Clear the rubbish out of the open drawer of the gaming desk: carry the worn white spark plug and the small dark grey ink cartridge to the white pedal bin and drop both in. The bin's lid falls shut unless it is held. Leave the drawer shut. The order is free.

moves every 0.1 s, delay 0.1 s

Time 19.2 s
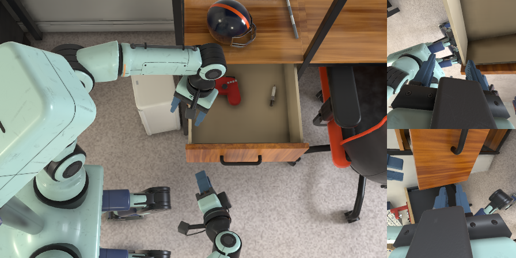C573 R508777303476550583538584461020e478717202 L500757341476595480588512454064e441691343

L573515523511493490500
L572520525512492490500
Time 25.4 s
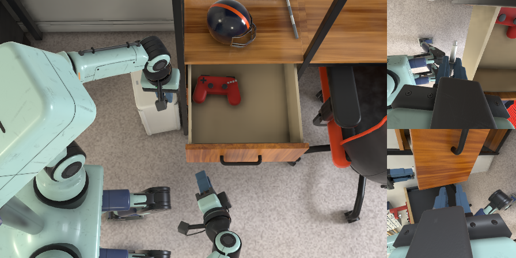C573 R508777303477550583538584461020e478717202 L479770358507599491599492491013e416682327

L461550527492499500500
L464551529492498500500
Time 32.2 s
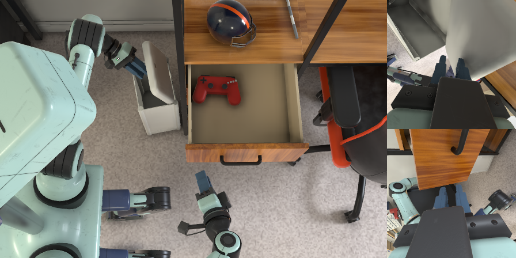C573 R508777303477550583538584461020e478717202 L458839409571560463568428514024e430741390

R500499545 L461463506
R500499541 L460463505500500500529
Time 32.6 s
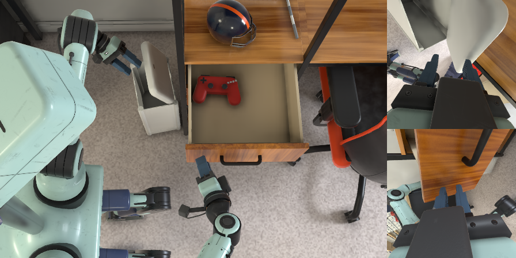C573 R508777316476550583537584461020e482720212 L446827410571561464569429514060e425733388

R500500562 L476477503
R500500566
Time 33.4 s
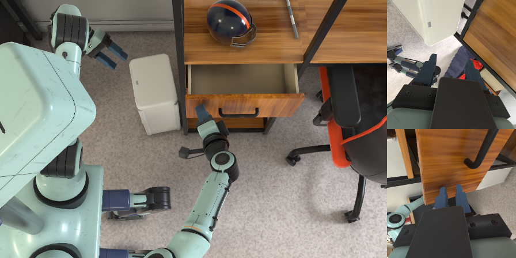C573 R508777354476550583538584461020e487728242 L438820411571561463569429514060e422730387

R500500550
R500500538
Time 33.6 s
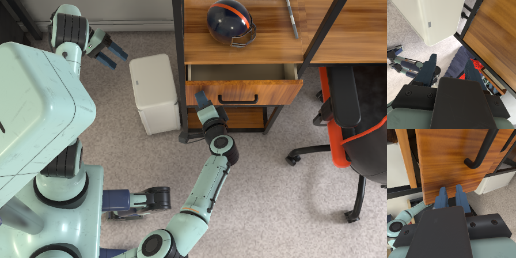C573 R508777364476550583538584461020e485732252 L438820411571561463569428514060e422730387

R500500528
R500500523
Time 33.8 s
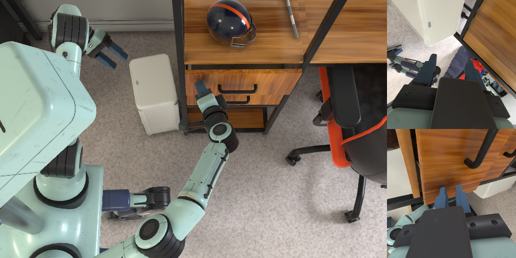C573 R507777373476550583537584460020e483736262 L438820411571561463569428514060e422730387

R500500516
R500500509
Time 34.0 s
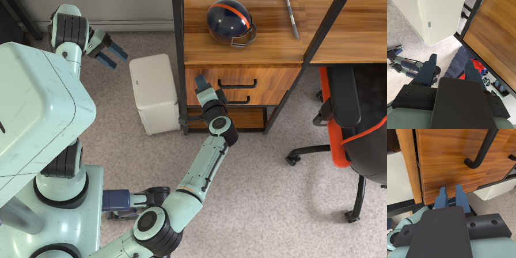C573 R507777376476550583538584461020e482737264 L438820411571561463569428514060e422730387

hold
hold
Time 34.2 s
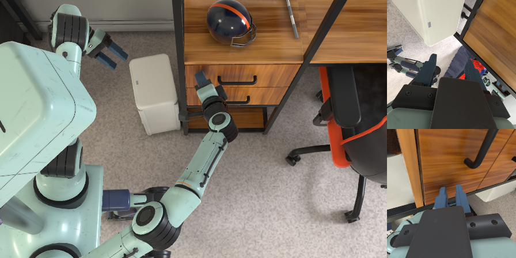C573 R507777378476550583537584461020e481739266 L438820411571561463569428514060e422730388

hold
R501500482500501500510
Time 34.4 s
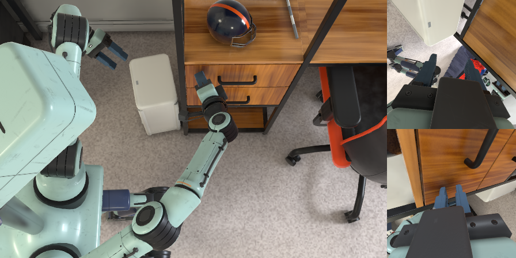C573 R507777378476550583538584461020e481739266 L438820411571561463569428514060e422730388

R501500462500501499520
R500498445
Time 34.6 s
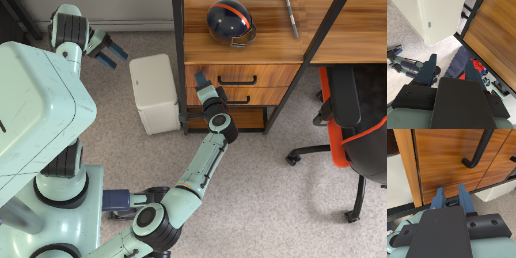C573 R508777376476550583537584460040e482738265 L439820411571561463569429514060e422730387

R500501442
R499501458
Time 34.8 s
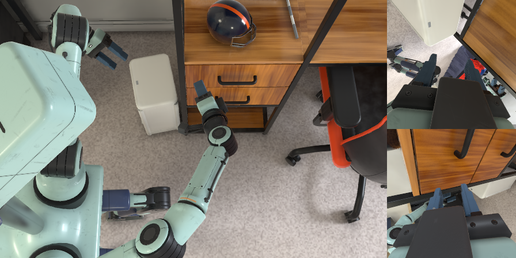C573 R508777366478550584538584460040e484733256 L438820411571561463568428514060e422730388

hold
R499500493
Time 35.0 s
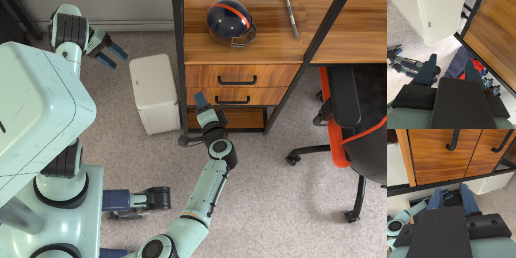C573 R508777359478550584538584460040e486730247 L438820411571561463568428514060e422730388

hold
hold
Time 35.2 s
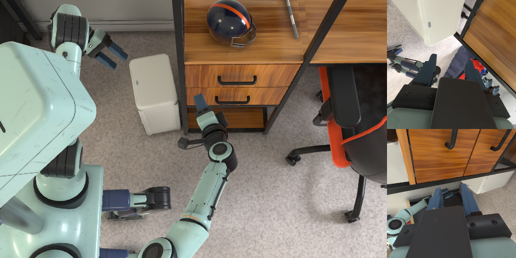C573 R508777358477550584538584460040e486729245 L438820411571561463569428514060e422730388

hold
hold
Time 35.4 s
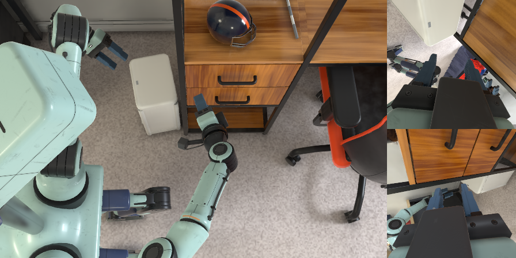C573 R508777358477550584538584460040e486729245 L438820411571561463569428514060e422730387

hold
R500500500
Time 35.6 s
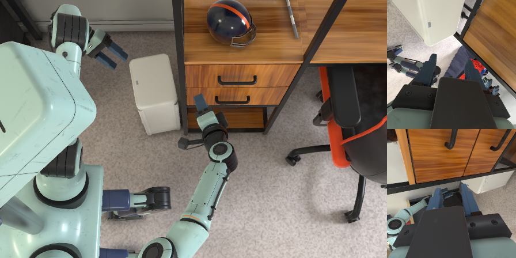C573 R508777358477550584538584460040e486729245 L438820411571561463569428514060e422730387

hold
hold
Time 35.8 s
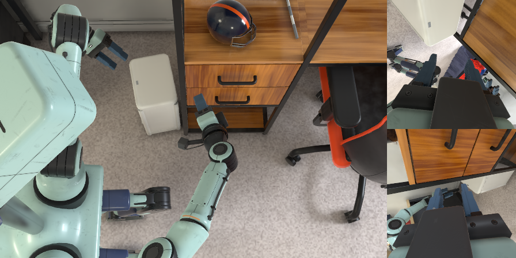C573 R508777358477550584538584460040e486729245 L438820411571561463569428514060e422730387

done
